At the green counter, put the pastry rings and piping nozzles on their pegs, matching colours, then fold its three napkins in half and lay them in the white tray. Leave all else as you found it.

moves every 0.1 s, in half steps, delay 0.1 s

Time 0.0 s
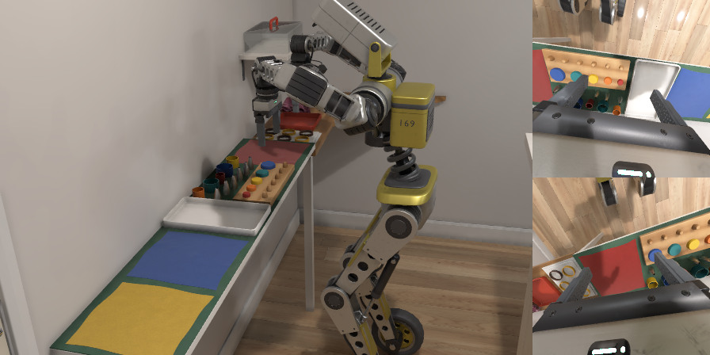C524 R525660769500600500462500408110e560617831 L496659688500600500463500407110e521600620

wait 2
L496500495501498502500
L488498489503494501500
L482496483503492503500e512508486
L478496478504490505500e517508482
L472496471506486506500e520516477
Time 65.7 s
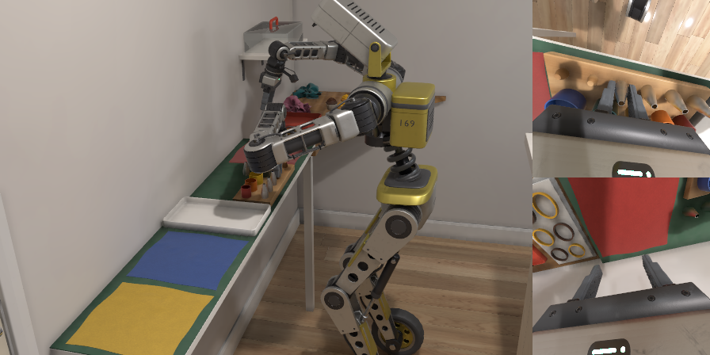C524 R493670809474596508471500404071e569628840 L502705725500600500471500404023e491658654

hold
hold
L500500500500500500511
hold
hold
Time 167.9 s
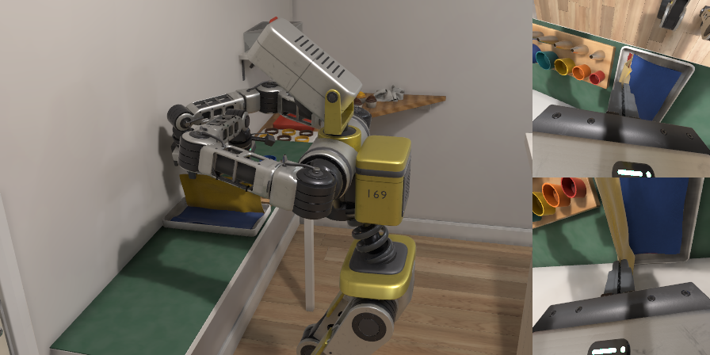C524 R437684681505595530472530409002e497630699 L479684668508595529473530409002e455627583

R495512485506500500500 L496514482506500498500
R495514483506500500500 L497514484506500498500
R495514483504500499500 L495512485506500498500
R495512485504500499500 L495514485504500499500
R496514487506500498500 L495514485505500496500e491502478
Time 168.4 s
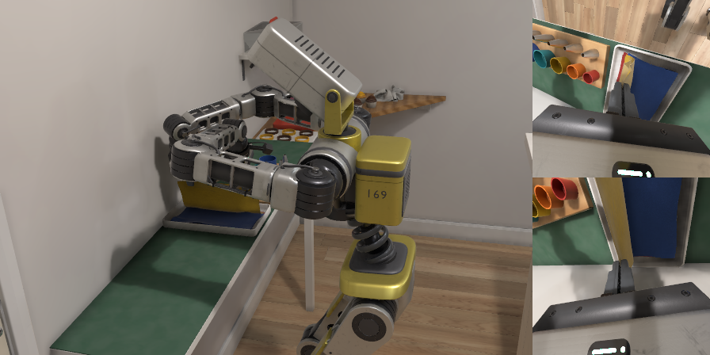C524 R436688677506594534472535410002e494631695 L478687664510594534473535410002e451629577

R498516486506500498500 L495514485506500498500e490504476
R495514485506500498500 L497514484506500498500e491508478
R495514485506500498500 L498516486506500498500
R496514487506502498500 L496514489506500498500
R496512489506500500500 L496512489506500498500
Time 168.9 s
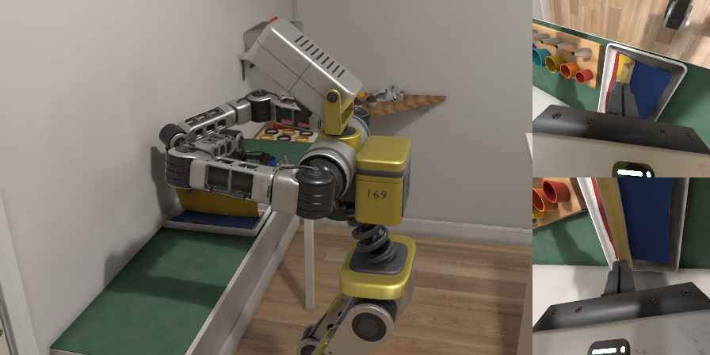C524 R435692672508592539473540412002e490633690 L476692660511592539474540412002e449631570

R498508494 L499508492
hold
hold
L500500500
hold
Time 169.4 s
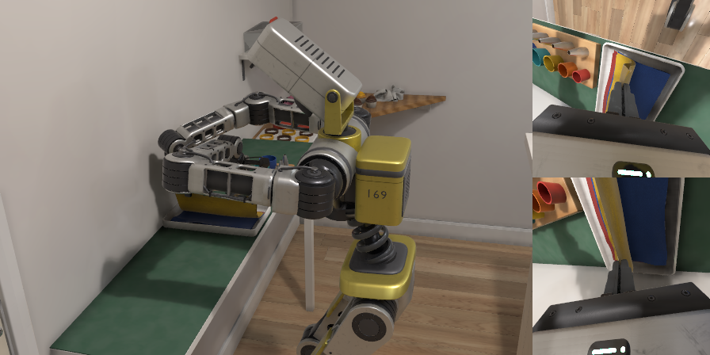C524 R434694671508590542473542414002e489634688 L476693658512590541474543413002e448632568

R499504496502500499500 L499504496
R498508492504500499500 L498508492504500499500
R496512487506500498500 L496512487506500498500
R495514485506500498500 L495514485506500498500
R496516487506502498500 L496514487506500498500
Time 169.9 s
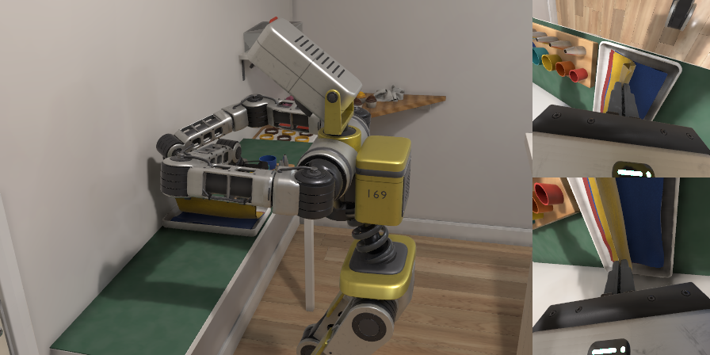C524 R434695669509589544473545415002e488635685 L475695656513589543474545415002e447634565

R496514487504500499500 L496514487504500499500
R496514487504500499500 L496514487504500499500
R496514487506500498500 L496514487506500498500
R496514487506500498500 L498516486506500498500
R496514487506500500500 L496514487506500498500
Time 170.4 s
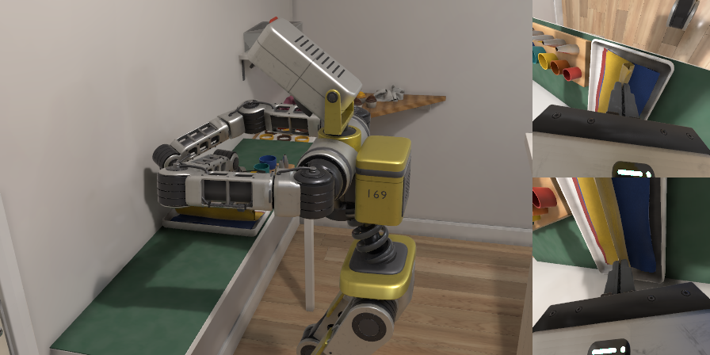C524 R432699665511587549474550417002e485637679 L474699653514587548475550417002e446637559

R496514487 L496514489506500498500
R496514487504500499500 L496514487
R496512489506500498500 L496514487504500499500
R496512489 L496512489504500499500
R496512489504500499500 L499512490504500499500
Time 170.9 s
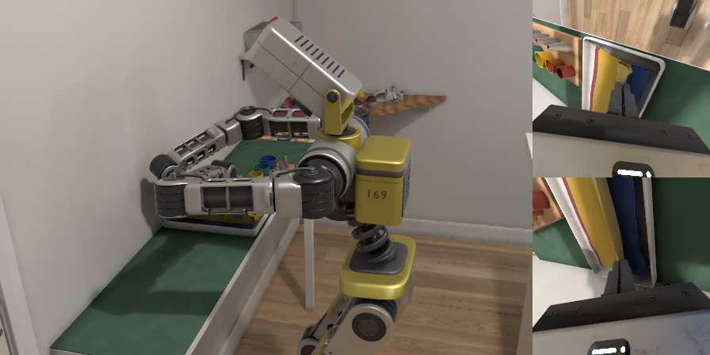C524 R431703662512584553474554420002e483640673 L473703649515584551476554419002e445641554

R497512490 L499512490504500499500
R497512490504500499500 L497512490504500499500
R497512490 L497512490
R499508492502500499500 L498508492502500499500
hold
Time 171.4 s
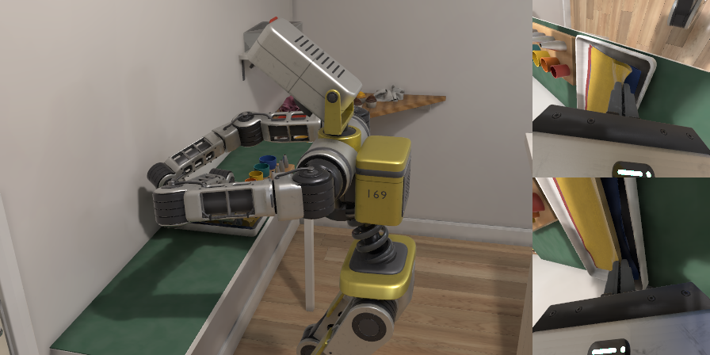C524 R431706659513583555474556421002e482643668 L472706647516583554476556421002e445644550

R500500500
hold
hold
L500500500
hold
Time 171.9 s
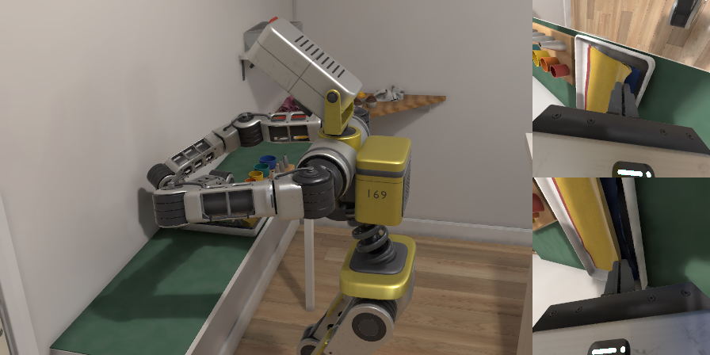C524 R431706659513583555474556422002e482643667 L472706646516583554476556421002e445644549

hold
R500500500500500500512 L500500500500500500512
hold
hold
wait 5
R498492494 L498492494
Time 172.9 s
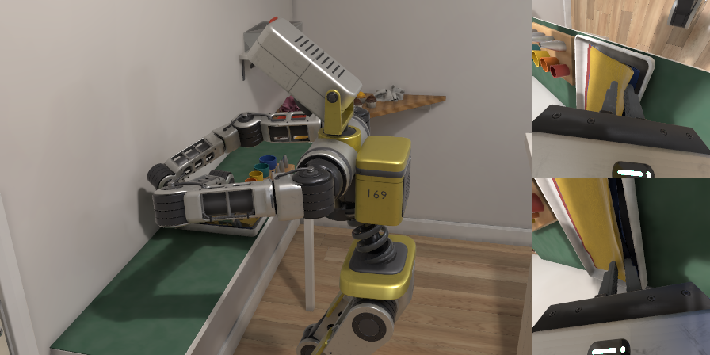C524 R431706659513583555474556422014e482643667 L472706646516583554476556421014e445644549

R496484489 L496484489
R495478485 L495478485
R495480485 L497478484e500480485
R496480487 L498480486
R498478486500500500503 L498480486499500498503
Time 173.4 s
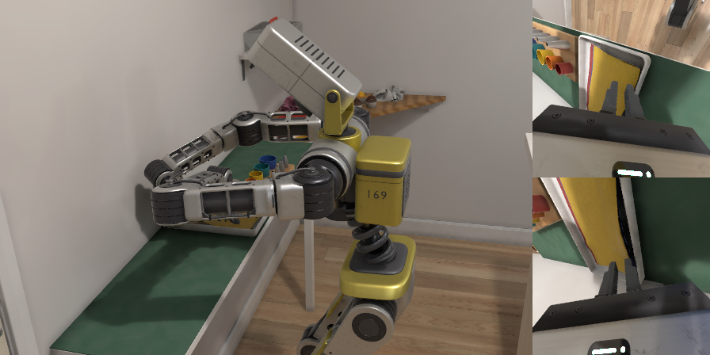C524 R430702656513583555474556421014e481641665 L471702643516583554476556421014e445641546

R498476486 L498478486
R498478488500500500507 L498478486500500500507
R501476489494500502500 L500476485495502504500
R503474489489502504515 L501472485489504504515
R505466488483504507500e505470528 L507466481483504505500
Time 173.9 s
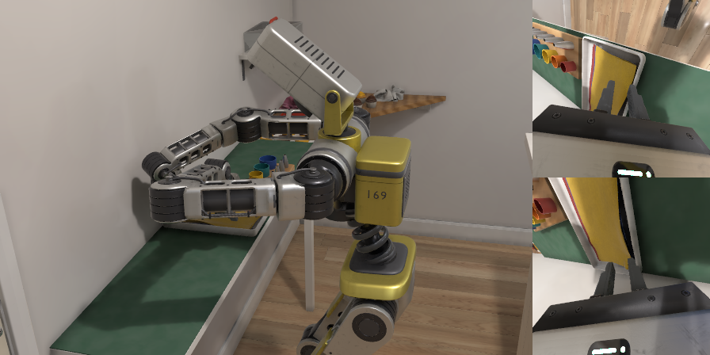C524 R429695652512584552474554420037e481638664 L471695639515584552475554420038e445637542

R508460485480506509518e511454536 L509460476478506509518
R512452484476506510500 L512452473474506510500
R514448485473506508517 L512448473471508509517
R514446485471506509500 L512448473471508509500
R512446484471506509517 L512448473474506510517
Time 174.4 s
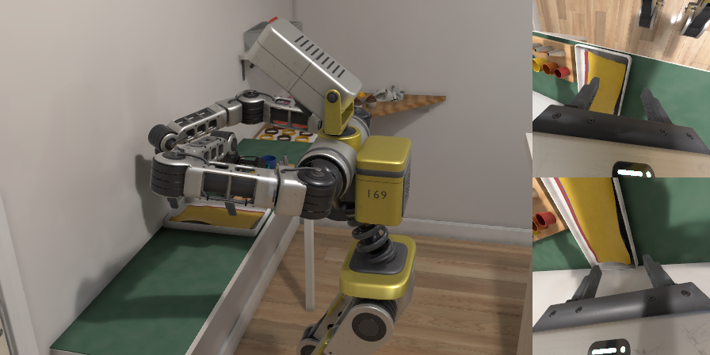C524 R432685648507593535466536413074e484628674 L473685633511594534468535412074e446624546

R512448484471506509500 L514448472474506510500
R512448484474506510513 L512448473471508509513e519444527
R512452486476506510500 L511452475473508508500
R511458488479504507506 L510458478480506509506
R508468491485504505500 L507470483485504507500
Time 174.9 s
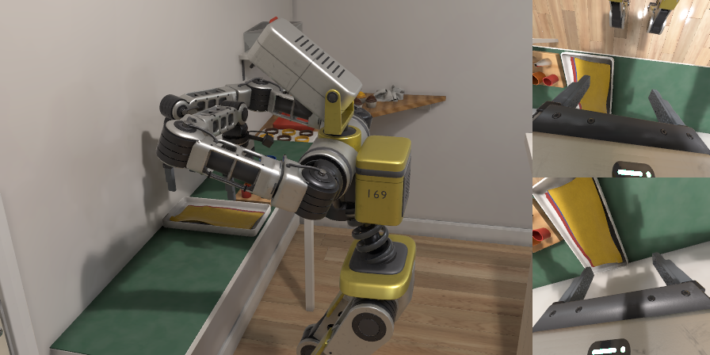C524 R435669644498600509459507409110e489623685 L477669625502600507459507409110e450610553

R504478492489502504500 L503478489489502504500
L503488495
R500498500
hold
hold
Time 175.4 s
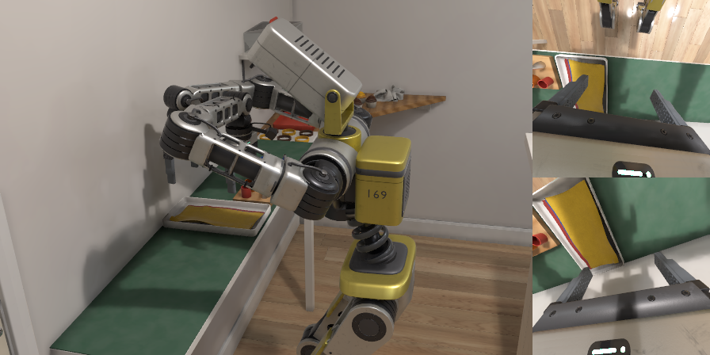C524 R436665642496600502458500409110e491622689 L478665623500600500457500410110e453606555

hold
hold
hold
hold
hold
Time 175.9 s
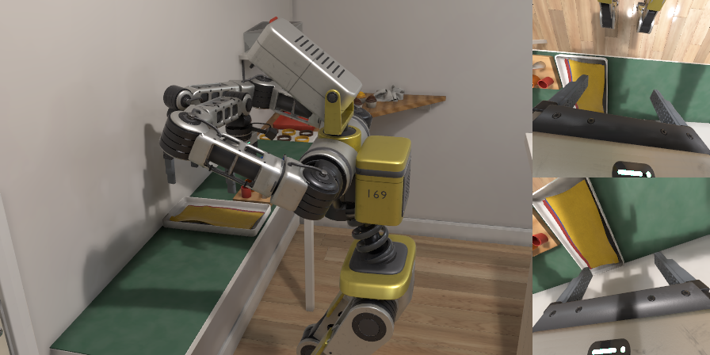C524 R436665643496600502458500409110e491622689 L478665623500600500457500410110e453606555

done
